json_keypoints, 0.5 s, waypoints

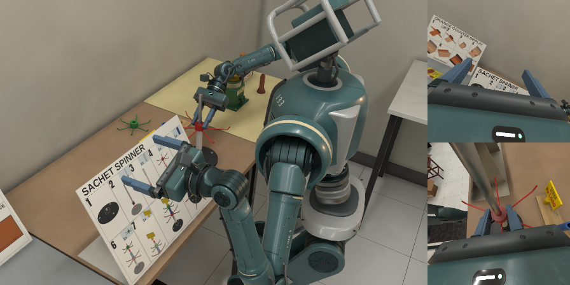R 410 -117 156, 13 78 -61, 99 -16 1, 32. L 338 416 404, 98 -16 -7, -13 -95 29, 110. Base. Camera -36 1087 1004, 25 -77 -58, -94 -34 5
{"right": {"points": [395.0, -210.5, 230.1, 384.4, -113.0, 156.1, 436.2, -121.1, 156.5]}, "left": {"points": [219.4, 435.4, 412.8, 328.9, 354.5, 423.1, 346.3, 477.8, 385.7]}, "base": [0.0, 0.0, 0.000]}

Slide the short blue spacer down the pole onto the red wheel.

{"right": {"points": [393.9, -214.8, 233.7, 374.2, -115.9, 159.6, 444.4, -127.0, 160.2]}, "left": {"points": [219.4, 435.4, 412.9, 328.9, 354.5, 423.1, 346.3, 477.8, 385.8]}, "base": [0.0, 0.1, 0.000]}
